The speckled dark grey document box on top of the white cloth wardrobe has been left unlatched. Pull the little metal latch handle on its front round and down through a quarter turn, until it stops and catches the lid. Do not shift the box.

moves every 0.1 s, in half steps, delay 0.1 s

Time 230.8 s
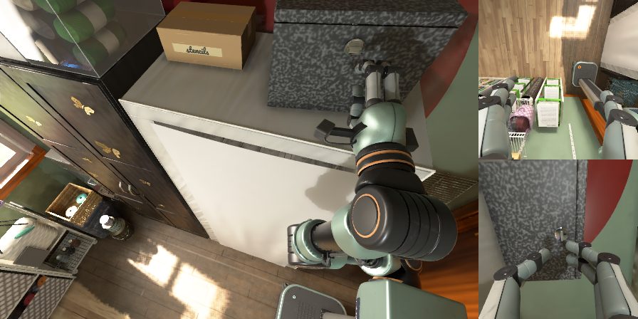C556 R546558327516500599500400500023t500479646i512519647m488519647e533636278 L484649123500600500532500595126t500575645i512426647m488426647e556620106

hold
Rt500502500i500498500m500498500
R503496514t500502499i500498499m500498499
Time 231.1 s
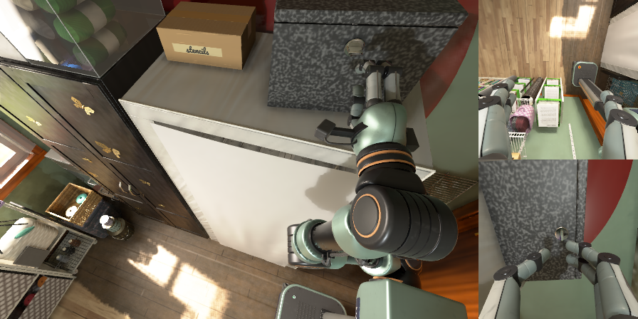C556 R546558327516500599500400500023t500479646i512519647m488519647e533637278 L484649123500600500532500595126t500575645i512426647m488426647e556620106

R503490530t500510497i500492498m500492498
R506488546t500504500i500497500m500497500
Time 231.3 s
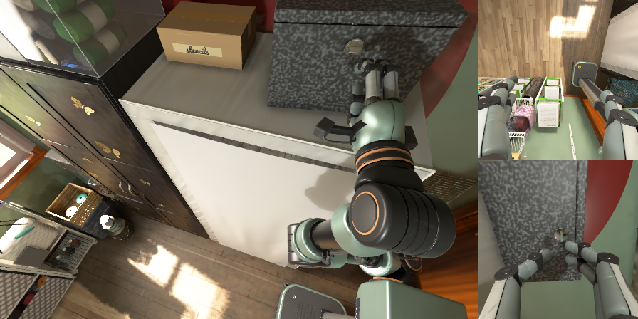C556 R546558328516500599500400500020t500481645i512518646m488518646e533636279 L484649123500600500532500595126t500575645i512426647m488426647e556620106

R509490559t500507498i500494498m500494498
R511494559t500497502i500501501m500501501
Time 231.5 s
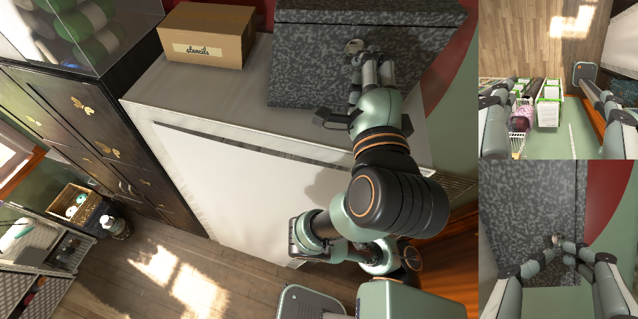C556 R546556333516500599500400500012t500485644i512514646m488514646e534635282 L484649123500600500532500595126t500575645i512426647m488426647e556620106

R512498549500502502500t500498501
R508498532
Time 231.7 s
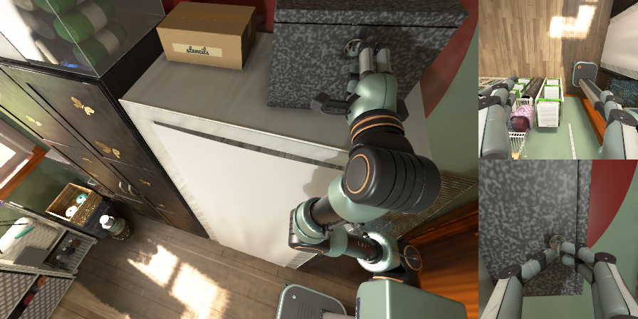C556 R547556340516500599500400500011t500485645i512514646m488514646e535635287 L484649124500600500532500595126t500575645i512426647m488426647e556620106

R507498520500500500500
R505498510
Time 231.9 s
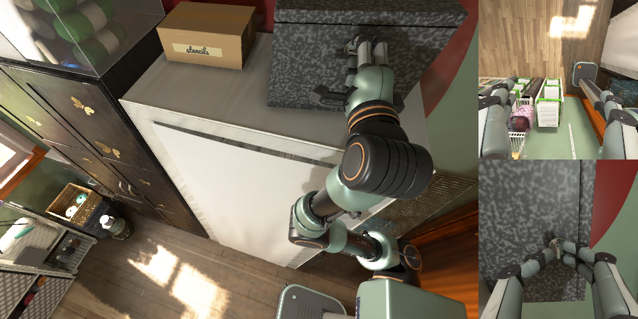C556 R547556343517500599501400500014t500484645i512515647m488515647e535635289 L484649124500600500532500595126t500575645i512426647m488426647e556620106

hold
R506500502
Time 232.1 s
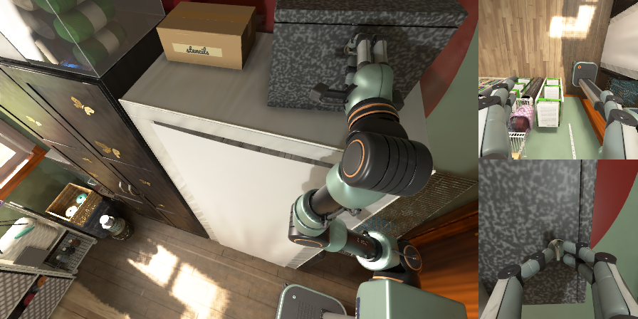C556 R547556343516500599500400500014t500484645i512515647m488515647e535635290 L484649123500600500532500595126t500575645i512426647m488426647e556620106

hold
hold
hold
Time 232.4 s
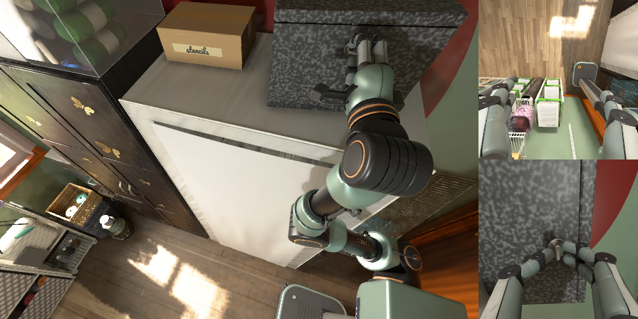C556 R548556343516500599500400500014t500484645i512515647m488515647e535635290 L484649123500600500532500595126t500575645i512426647m488426647e556620106

Rt500504500i500495500m500495500
hold
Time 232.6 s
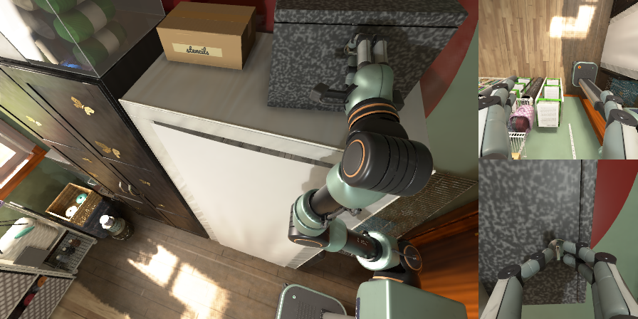C556 R548556343516500599500400500014t500484645i512515647m488515647e535635290 L484649123500600500532500595126t500575645i512426647m488426647e556620106

Rt500504500i500495500m500495500
Rt500504500i500495500m500495500
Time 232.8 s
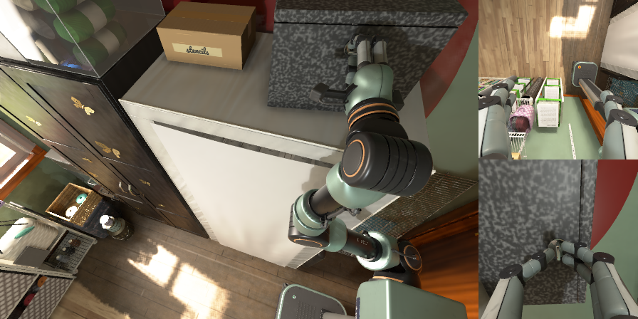C556 R548556343516500599500400500008t500487645i512512647m488512647e535635290 L484649123500600500532500595126t500575645i512426647m488426647e556620106

Rt500504500i500495500m500495500
Rt500501500i500499499m500499499
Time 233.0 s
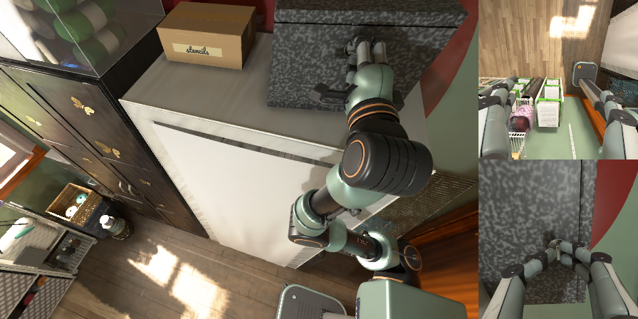C556 R548556343516500599500400500004t500488645i512510647m488510647e535635290 L484649123500600500532500595126t500575645i512426647m488426647e556620106

Rt500504498i500496498m500496498
Rt500509495i500492496m500492496
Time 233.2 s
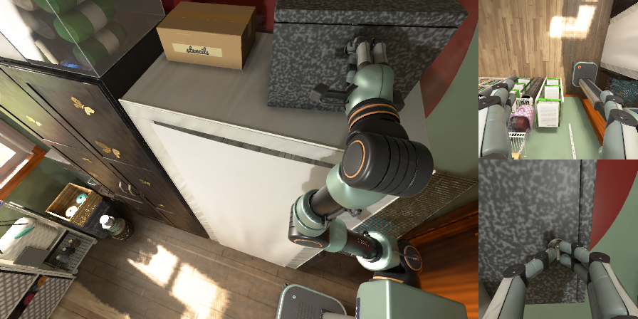C556 R548556343516500599500400500003t500489646i512510647m488509647e535635290 L484649123500600500532500595126t500575645i512426647m488426647e556620106

R504500502500500496500t500512494i500489495m500490495
R504498502497500480500m500490496
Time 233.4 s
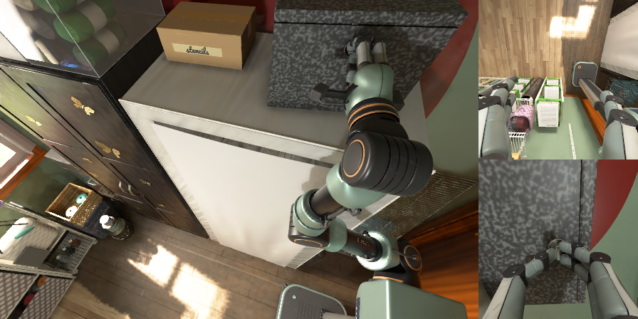C556 R548556343516500599499400500001t500490645i512509646m488508646e535635290 L484649123500600500532500595126t500575645i512426647m488426647e556620106

R504498502492500458500
R504498502488500427500
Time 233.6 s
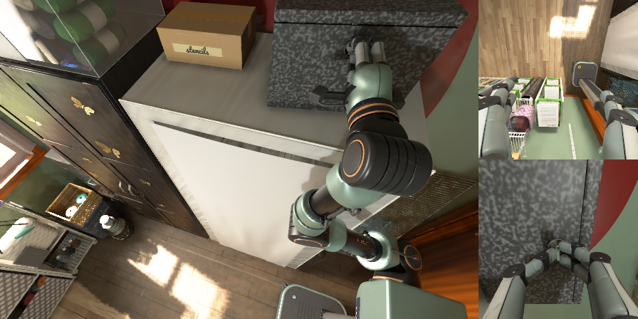C556 R548556343516500599490401502001t500490645i512509646m488508646e535635290 L484649123500600500532500595126t500575645i512426647m488426647e556620106

R504498502485500403500
R504498502483500391500
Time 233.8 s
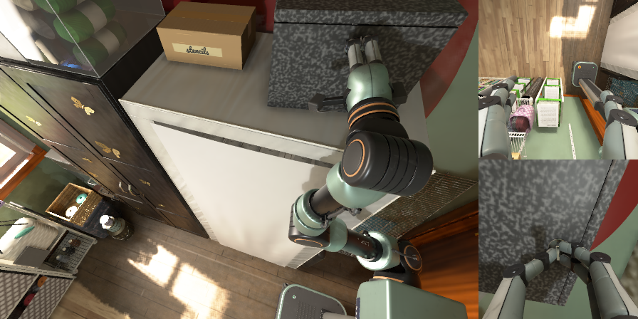C556 R547556343516500599460408507001t500490645i512509646m488508646e535635291 L484649123500600500532500595126t500575645i512426647m488426647e556620106

R504498502481500391500
R504498502481500391500
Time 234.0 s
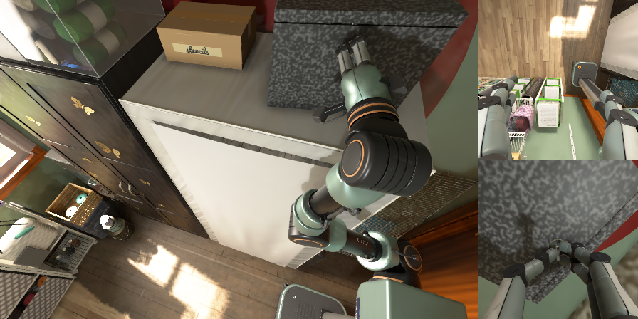C556 R547556343516499599428432512001t500490645i512509646m488508646e535635291 L484649123500600500532500595126t500575645i512426647m488426647e556620106

R504498502481500391500
R504500502485500403500
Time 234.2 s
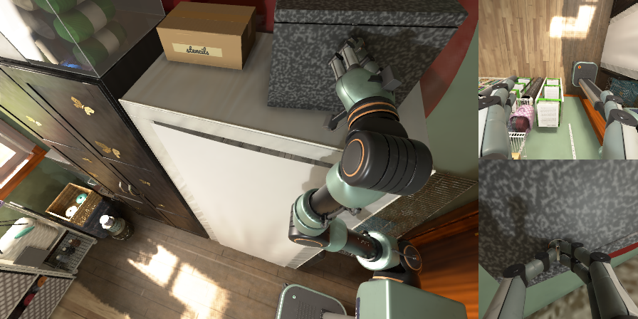C556 R547555343516500599407467515001t500490645i512509646m488508646e535634290 L484649123500600500532500595126t500575645i512426647m488426647e556620106

R504500502486500417500
R506500502489500441500
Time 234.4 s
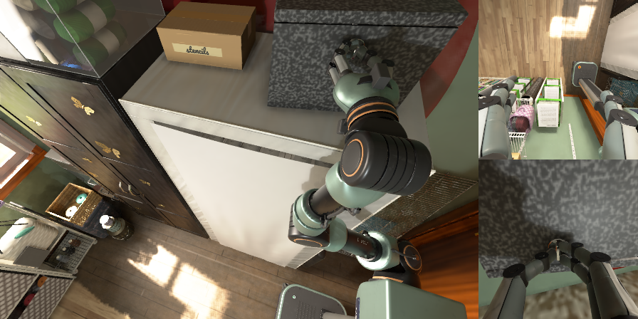C556 R547555343516499599401501516001t500490645i512509646m488508646e535634290 L484649123500600500532500595126t500575645i512426647m488426647e556620106

R506500502494500462500
R506500502497500482500i500487495m500493497
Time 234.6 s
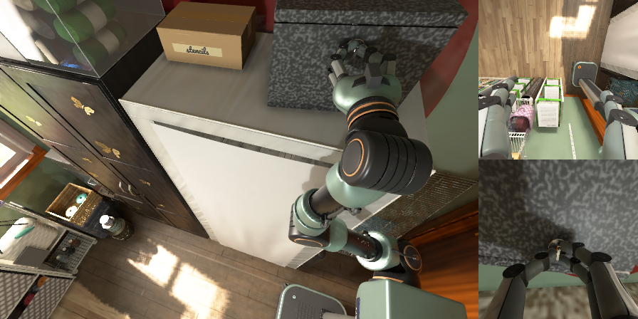C556 R547555343516500599403521515001t500490645i512511647m488506646e536634290 L484649123500600500532500595126t500575645i512426647m488426647e556620106

hold
hold
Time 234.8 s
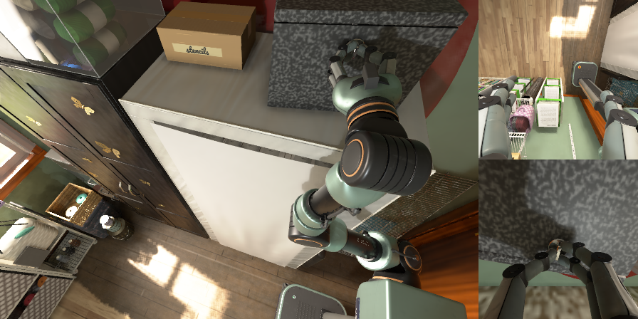C556 R547555343516500599405526515001t500490645i512511647m488506646e536634291 L484649123500600500532500595126t500575645i512426647m488426647e556620106

R506500500t500508497i500491497m500497499
R504500496t500502499i500498499m500499499
R504500492t500499500i500501500m500501500
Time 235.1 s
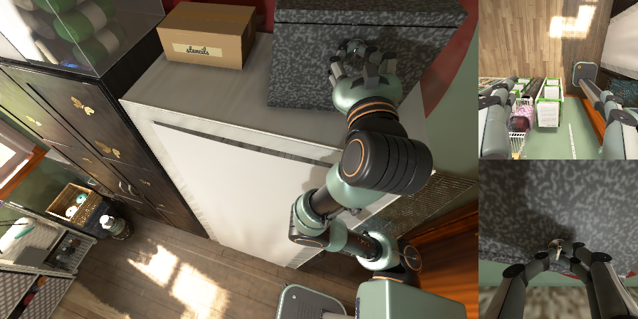C556 R547555343516500599405525515002t500490645i512511647m488506646e536634290 L484649123500600500532500595126t500575645i512426647m488426647e556620106

R503498486t500498500i500502500m500502500
R500494468t500497500i500503500m500503500
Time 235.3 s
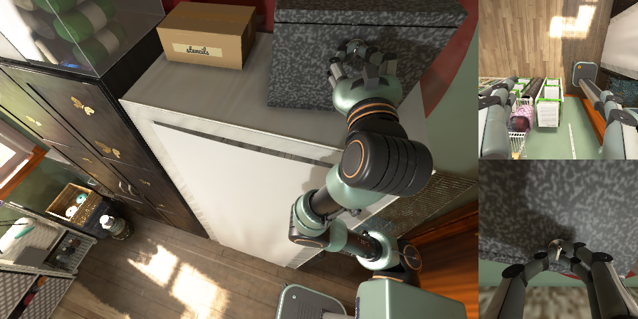C556 R547556343516500599405526515005t500488645i512513648m488507646e535634290 L484649124500600500532500595126t500575645i512426647m488426647e556620106

R496492452t500495500i500504499m500507500
R493488434t500486500i500512499m500516500
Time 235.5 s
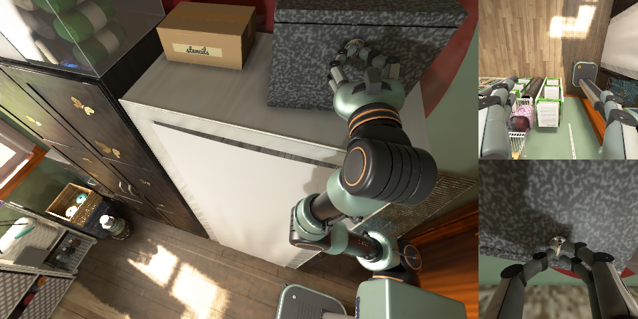C556 R546555337516500599405526515010t500486645i512515647m488510646e535633286 L484649124500600500532500595126t500575645i512426647m488426647e556620106

R492484422t500486500i500513499m500517500
R490482415
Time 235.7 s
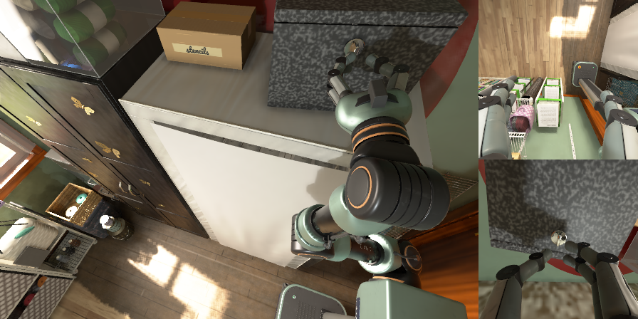C556 R545554331516500599405526515023t500479645i512520647m488518646e535633283 L484649123500600500532500595126t500575645i512426647m488426647e556620106

R492486424t500495500i500505500m500507500
R495488438
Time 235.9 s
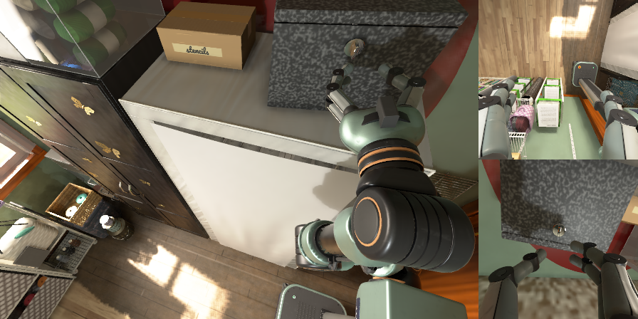C556 R543552319516500599405526515037t500472645i512527646m488526646e537630274 L484649123500600500532500595126t500575645i512426647m488426647e556620106

R498490456
R501494480
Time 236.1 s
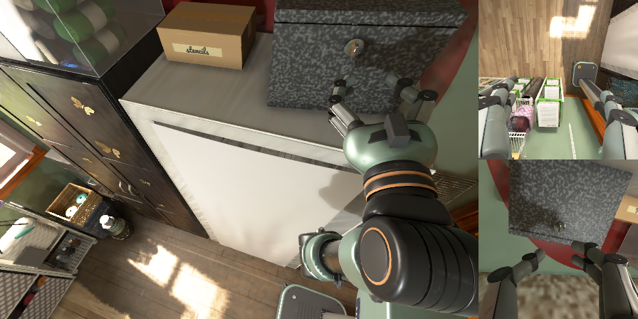C556 R542551313516500599405526515039t500471645i512527647m488527646e538628271 L484649123500600500532500595126t500575645i512426647m488426647e556620106

hold
R504500504
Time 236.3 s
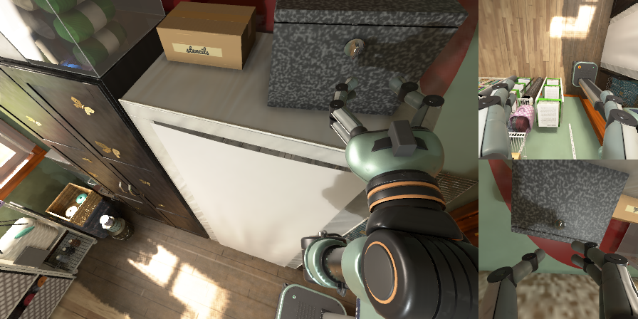C556 R542550312516500599405526515039t500471645i512528647m488527646e539628270 L484649123500600500532500595126t500575645i512426647m488426647e556620106

hold
hold
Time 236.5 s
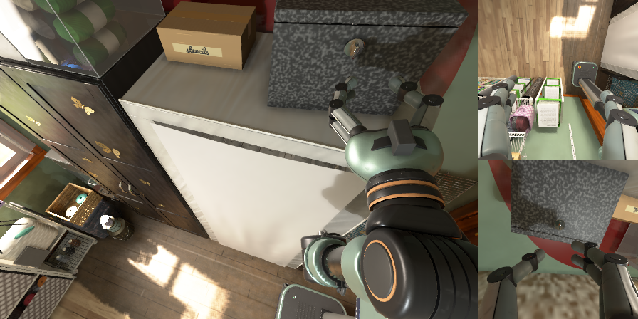C556 R542550313516500599405526515039t500471645i512528647m488527646e539628270 L484649123500600500532500595126t500575645i512426647m488426647e556620106

hold
hold
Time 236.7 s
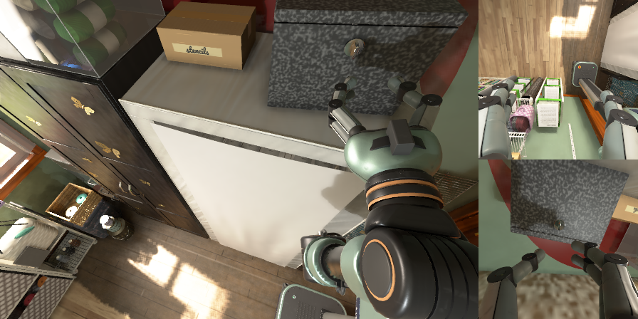C556 R542550313516500599405526515039t500471645i512528647m488527646e539628270 L484649123500600500532500595126t500575645i512426647m488426647e556620106

hold
hold
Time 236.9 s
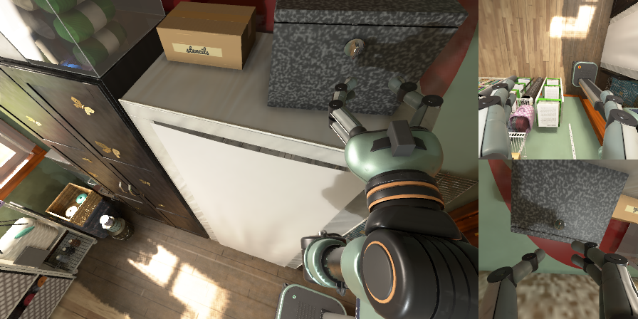C556 R542550312516500599405526515039t500471645i512528647m488527646e539628270 L484649123500600500532500595126t500575645i512426647m488426647e556620106

hold
R504500504
hold
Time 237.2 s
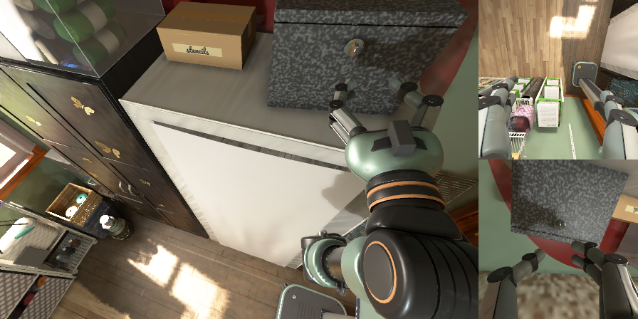C556 R542550313516500599405526515039t500471645i512528647m488527646e539628270 L484649123500600500532500595126t500575645i512426647m488426647e556620106

hold
hold
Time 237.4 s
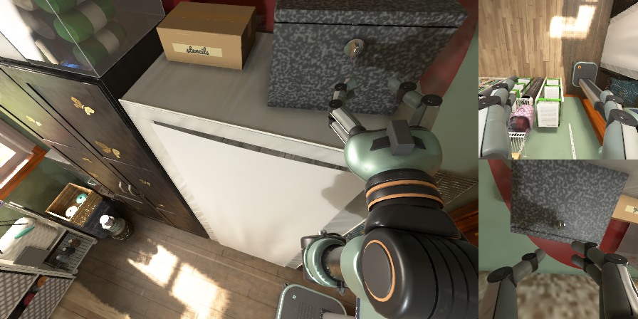C556 R542551313516500599405526515039t500471645i512528647m488527646e539628270 L484649123500600500532500595126t500575645i512426647m488426647e556620106

hold
hold
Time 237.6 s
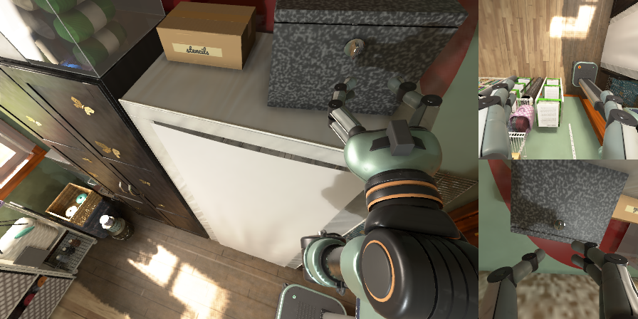C556 R542550313516500599405526515039t500471645i512528647m488527646e539628270 L484649123500600500532500595126t500575645i512426647m488426647e556620106

hold
hold
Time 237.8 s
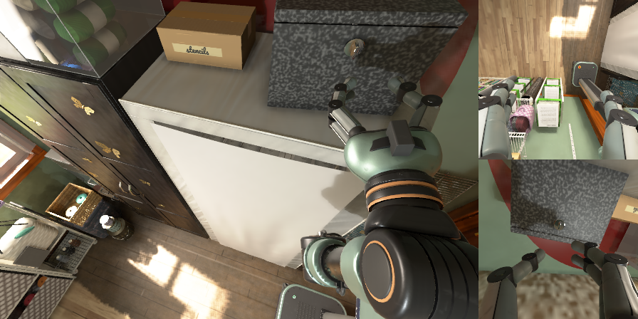C556 R542550313516500599405526515039t500471645i512528647m488527646e539628270 L484649123500600500532500595126t500575645i512426647m488426647e556620106

done
